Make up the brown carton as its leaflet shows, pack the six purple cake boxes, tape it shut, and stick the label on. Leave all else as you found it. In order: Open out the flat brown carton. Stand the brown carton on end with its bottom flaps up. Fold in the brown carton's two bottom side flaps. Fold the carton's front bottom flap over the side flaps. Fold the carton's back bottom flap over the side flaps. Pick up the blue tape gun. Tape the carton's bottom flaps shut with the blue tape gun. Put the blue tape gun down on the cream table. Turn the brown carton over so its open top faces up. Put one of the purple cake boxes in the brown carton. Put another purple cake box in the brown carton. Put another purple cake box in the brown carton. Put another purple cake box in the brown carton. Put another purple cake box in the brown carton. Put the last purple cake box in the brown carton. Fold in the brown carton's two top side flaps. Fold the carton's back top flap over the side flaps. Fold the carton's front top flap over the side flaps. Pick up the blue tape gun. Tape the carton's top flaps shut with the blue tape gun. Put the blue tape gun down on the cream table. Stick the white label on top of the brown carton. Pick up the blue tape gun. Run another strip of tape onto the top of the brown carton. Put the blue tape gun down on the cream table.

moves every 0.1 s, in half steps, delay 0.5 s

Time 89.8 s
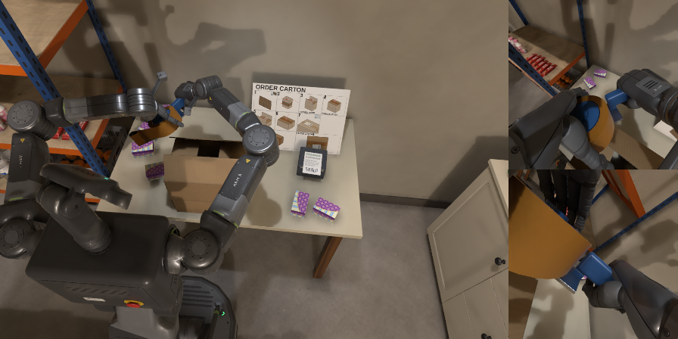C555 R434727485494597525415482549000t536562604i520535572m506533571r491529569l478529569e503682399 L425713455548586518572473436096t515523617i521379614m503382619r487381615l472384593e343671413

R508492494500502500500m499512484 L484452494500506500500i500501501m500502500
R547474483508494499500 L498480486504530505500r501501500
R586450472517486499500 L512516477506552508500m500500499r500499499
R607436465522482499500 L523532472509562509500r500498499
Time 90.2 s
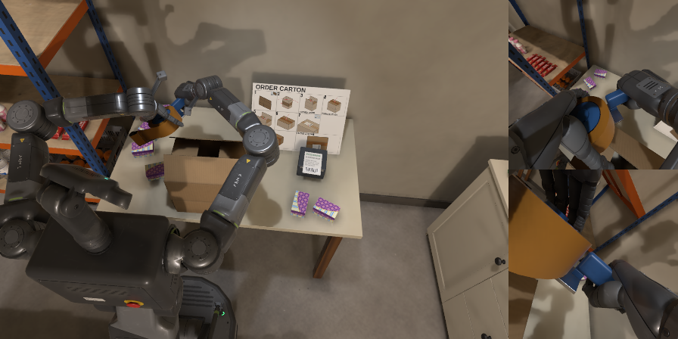C555 R434727485493597525415481549000t536562604i520535572m506533571r491529569l478529569e503682399 L424712455548586518572473436096t515523617i521381616m504383620r487383616l472386595e343671413

R611436463522480499500 L524532471509564511500m500499500
R611436463522478499500 L523532472511564510500m500499500
R605442466520478500500 L519530474515560509500
R605440466520480500500 L516532473519560509500
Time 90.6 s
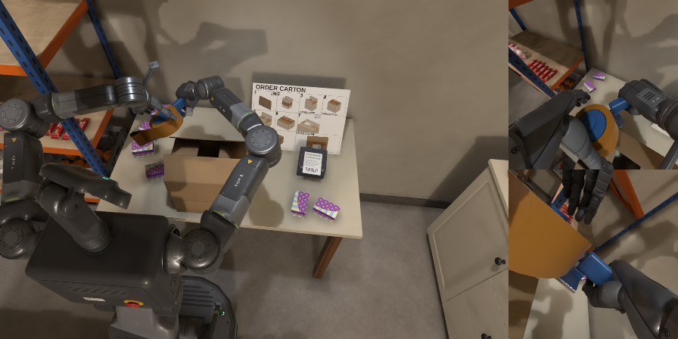C555 R438725484493596527414480547000t536562604i520535572m505533572r491529569l478529569e507682397 L422704454549586514566474429096t515522618i521384618m504384620r488385617l472386594e339668411

R605440466519480498500m500512484 L518530472522560510500
R605440466522482499500 L519532469522560510500
R605442466523484498500 L518528472519554509500e489516500
R607442465523484498500 L510518482513532505500
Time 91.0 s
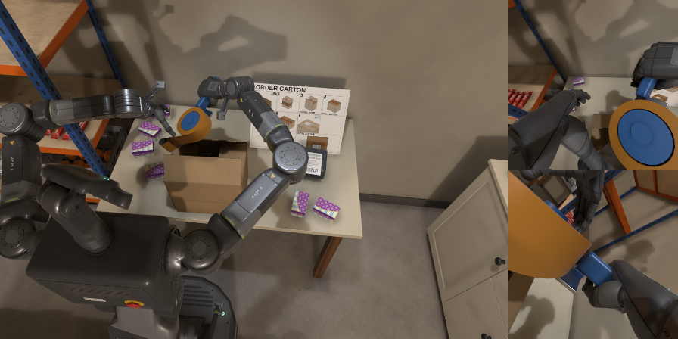C555 R460713478490590543408475531000t536562604i520535572m505533572r491529569l478529569e524684384 L427711448545589498529483406096t515522617i521384618m504383619r488383616l472386594e334673412

R607440465523484498500 L501502493504512500500
R605442466523484498500 L497498497
R603444467523484498500
R603444467523486498500i500508482
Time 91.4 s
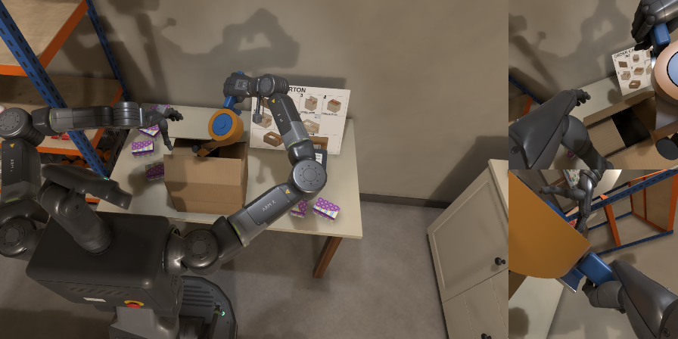C555 R485699471483579558405472511000t536562604i520535572m506533572r491529569l478529569e536688370 L432719442535594493481500402096t515522617i521384618m504383619r488383616l472386594e330679412

R593448469519488498500
R555466480510492498500m499512485
R516484491502496499500
hold
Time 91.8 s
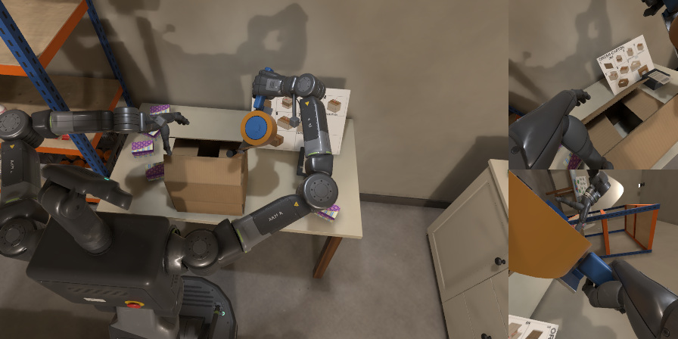C555 R508688465477567571404473494000t536562604i520535572m506533572r491529569l478529569e539688364 L433721440533594493471503404096t515522617i521384618m504383619r488383616l472386594e330680412

hold
hold
R498496496496500500500
R498496496
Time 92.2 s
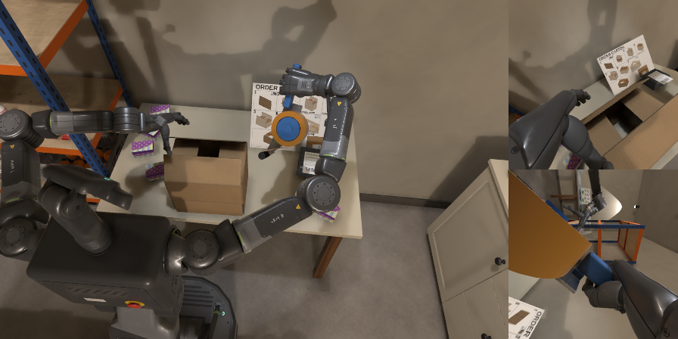C555 R524680460472557577404476483000t536562604i520535572m506533572r491529569l478529569e539687364 L433721440533594493471503404096t515522617i521384618m504383619r488383616l472386594e330680412

R494496496495500498500l501510475
R494496496 L497498497
R494494496496500500500
hold
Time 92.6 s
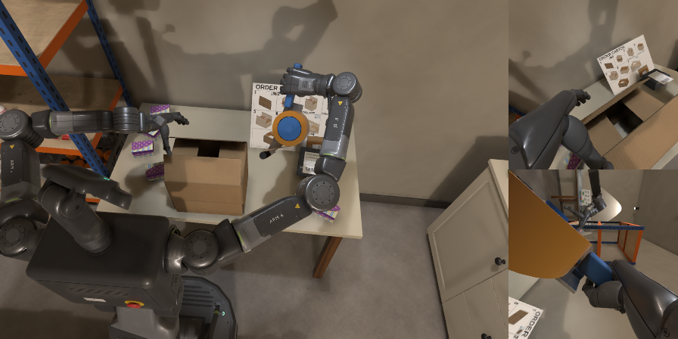C555 R523679460472557577405476483000t536562604i520535572m505533572r491529569l478529569e539687364 L433721440533594493472503404096t515522617i521384618m504383619r488383616l472386594e330680412

Li500502501
R492500493504496498500 L498512496t500494503i500507504m500506504r500506504l500505504
R487504486515492495500 L500534496t500488506i500512507m500512506r500512506l500510508
R483508481524488494500l500509475 L499548494500498500500i500512506m500512505r500512505l500510508
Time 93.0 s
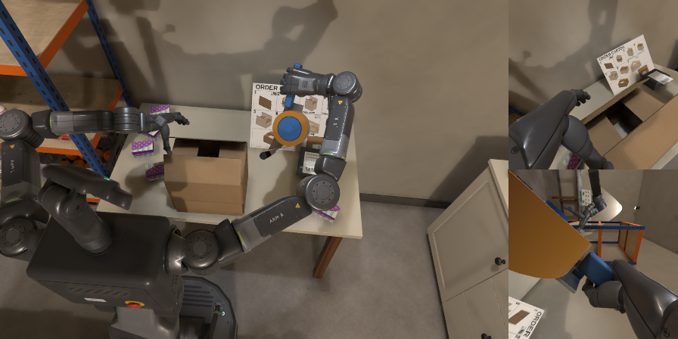C555 R523680460472558577404476483000t536562604i520535572m505533572r491529569l479529569e539687365 L433721440533594493471503404096t515522617i521384618m504383619r488383616l472386594e330680412

R480508480526486495500 L498548495i500506503m500505503r500505502l500505504
R478508481524486496500r498510477e510518474 L498540496i500503501m500503501r500504501l500503502
R478510481526486495500e511516475 L497538499t500498501i500503501m500504500r500503500l500503502
R476514480528484494500e510516474 L497536499t500501500i500501501m499500500r500505500l500504502
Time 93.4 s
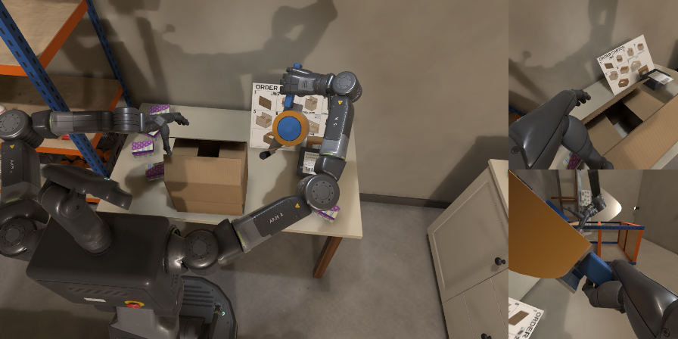C555 R523680460471557577405476482000t536562604i520535572m505533572r491529569l479529569e539687364 L433722440533594493472503404096t515521618i521386619m504384620r488384617l472387595e330680412

R476520480526484495500r499510477 L497536497t500494501i500504501m499500500r500504500l500504502
R473526479526484495500 L497536497m500499500r500501500
R472532477528484494500 L497538497t499491502i500503500m500504500r499501500l500502501
R470536476526486495500 L497538497i499502499m500505500r499502500l500503502
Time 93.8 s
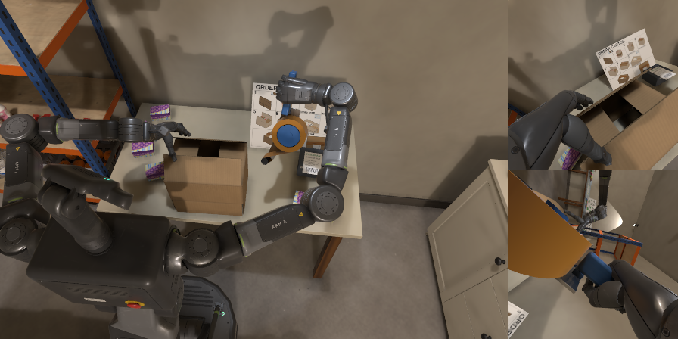C555 R519682457466542584406484470000t536562604i520535572m505533572r491529569l478529569e542692358 L433732440533594493472503404096t515511623i521396625m504395626r488395621l472396603e330685413

R470538478524488496500 L497542497i499502499
R470542478520488495500 L497544497t500496501i499497499r500499500l500497498
R473542479517488494500 L498546496t500496501i500496499m500502501
R479532483511492495500 L498542496t500496501
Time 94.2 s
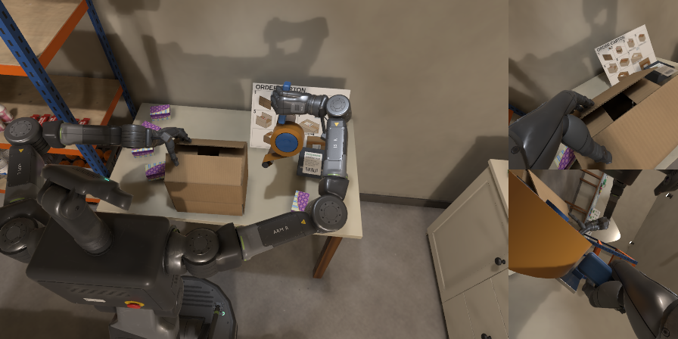C555 R514686454458524587410496457000t536562604i520535572m505533572r491529569l478529569e544696353 L433739440533594494472503404094t516508624i521402627m504396625r488400621l472401605e330690413

R488514492505496498500 Lt500500501i500495498
Lt500502500i500494499m500499500
R499498503 Lt500504499i500493498r499498501
Ri501508483 Lt499501500i501496499r499499501
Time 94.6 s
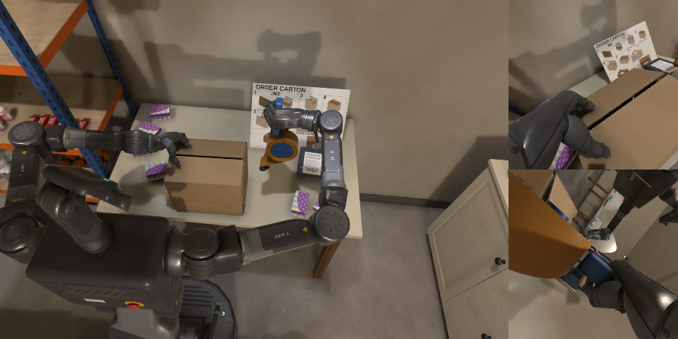C555 R508694449450508586414507450000t536562604i520535572m505533572r491529569l478529569e546700347 L433745440533594494472504404082t515502625i520409628m504400625r488401621l472404607e330694414

R487506501
R470518501498500496500 Lt499499500
R456526500r499510477 Lt499498500i500498499m500501500
R452528502
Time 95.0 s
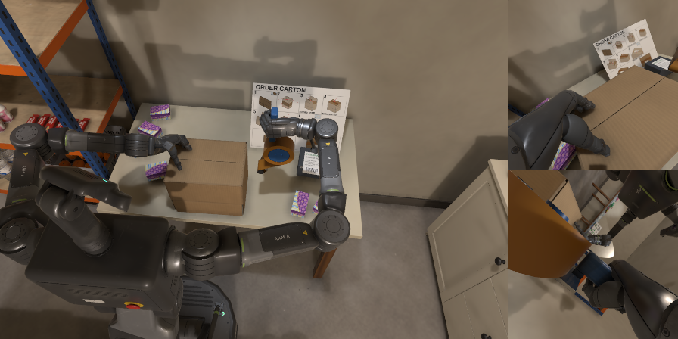C555 R506698447447502585416512447000t536562604i520535572m505533572r491529569l478529569e546701345 L433747440533594495472505404081t516500626i520406627m505402626r489401621l473403606e331695414

R457522502
R463516501 Lt499500500i500495499
R470506502i500508483 Lt499502500m500499500
R475500503 Lt499503499i500494498r498498500
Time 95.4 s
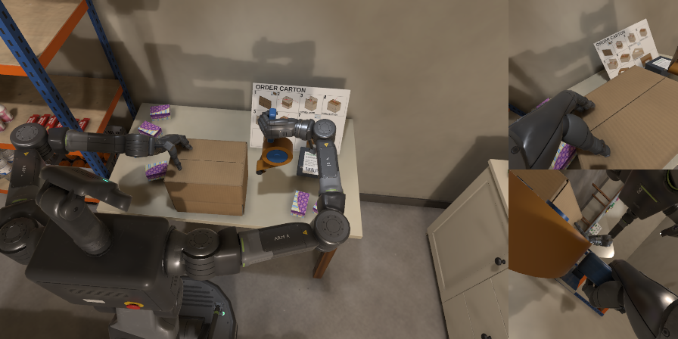C555 R502701447447503585416513447000t536562604i520535572m505533572r491529569l478529569e546702344 L433747440533594495473505404082t516501626i521406628m504401626r489401621l473402606e331695414

R481490502 Lt499504499
R487476501 Lt499501500i500499500r498498500
R492464501
R494460501 Lt500501500i500497499
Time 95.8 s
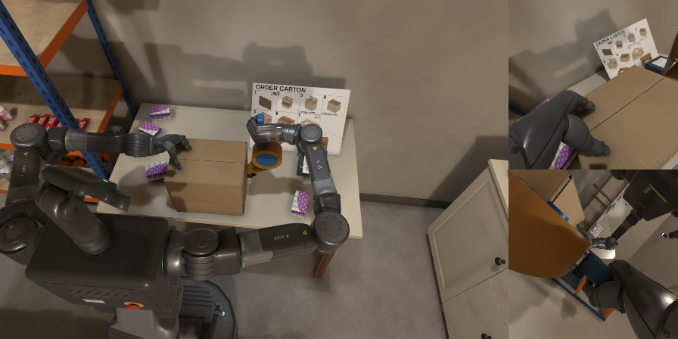C555 R494705447447503585416513447000t536562604i520535572m505533572r491529569l478529569e546703344 L433747440533594495473504404081t516501626i521407628m504401626r489400621l473402606e331695414

R492464501499502503500 Lt500499500i500500499m500501500
R488470503498502501500 Lt500498500i500501500
R482476504499502498500 Lt500499500
R477480504498500496500m500512486 Lt500502500i500498500m499500500
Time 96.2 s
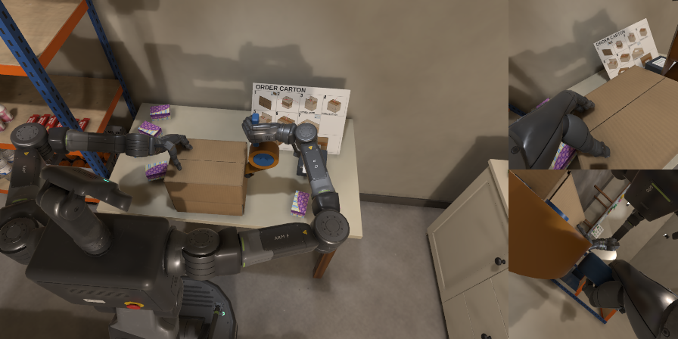C555 R491704447447504585416514447000t536562604i520535572m505533572r491529569l478529569e546703345 L433747440533594495473505404084t515501626i521405627m504400626r489401621l472402606e331695414

R475486503498500495500 Lt500503500m500499500
R473488503498502496500 Lt500504499i500498499
R471492504498502496500 Lt500505499
R469492503498502496500 Li500499500
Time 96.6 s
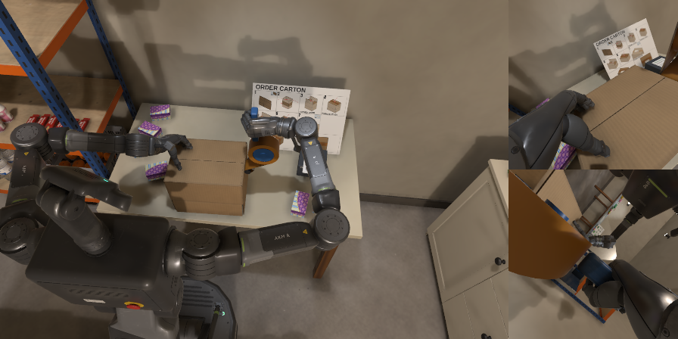C555 R490697447447505585417516447000t536562604i520535572m505533572r491529569l478529569e546701346 L433747440533594495472504404084t515501626i521403627m504401626r489400621l472402606e331695414

R467496504498502496500
R467498504498502496500t498504498 Lt499504499i500499500
R465500505498500496500t498505497 Lt499502500i500501500
R465502505498500496500m499512485 Lt499497500i500503500m500501500
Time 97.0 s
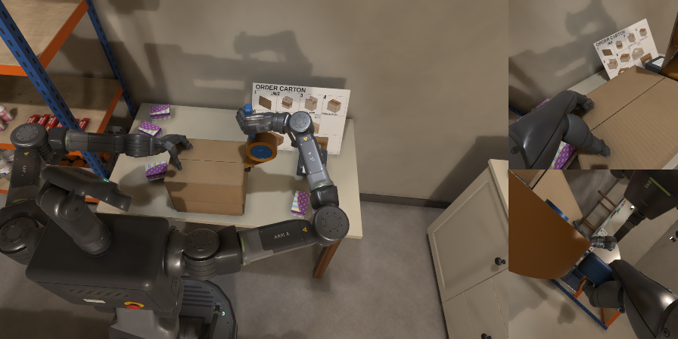C555 R486695448448509585418521447000t536562604i520535572m506533572r491529569l478529569e545700348 L433747440533594495473505404085t516501626i521402626m504400626r489401621l472402606e331695414

R465502505499502498500t498506497 Lt499495501i500502500m500502500r499499501
R464502503499502498500
R460502505498502501500t497507496 Lt499498501i500496499m500501500
R454502505498502501500r500510477e498494510 Lt499499500
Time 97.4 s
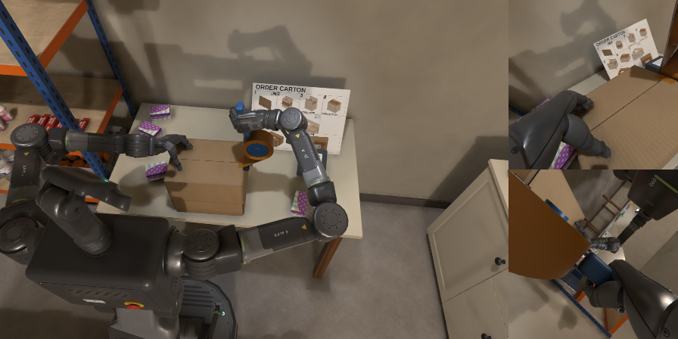C555 R481695448449513585419527447000t536562604i520535572m506533572r491529569l478529569e545699351 L433747440533594495473505404088t516503626i521401626m504400626r489401621l472402605e331695414

R452504506499502503500t497508495
R452506506500500504500
R458512508499502503500t498506497
R461512507500502500500r499510477 Lt499501500i500496499m499500500r498500500
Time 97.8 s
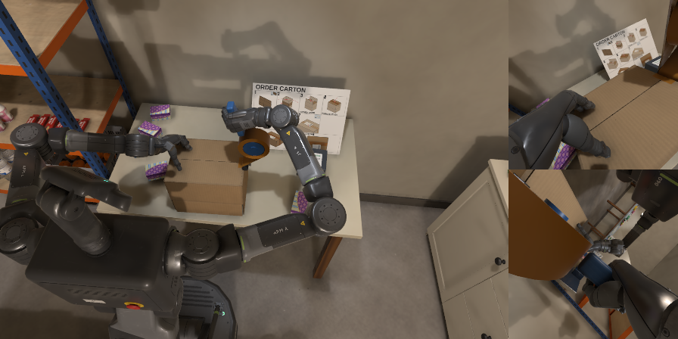C555 R476695448449517585422532447000t535562604i520535572m505533572r491529569l478529570e544698354 L433747440533594495473505404082t516502626i521408628m504401625r489400621l472402605e331695414

R461512507500500500500t498507496 L499522498t498502500m499499500
R460512505499500498500 Li500495498
R461512507499500498500t498508495 Li500496499
R459512506501500497500
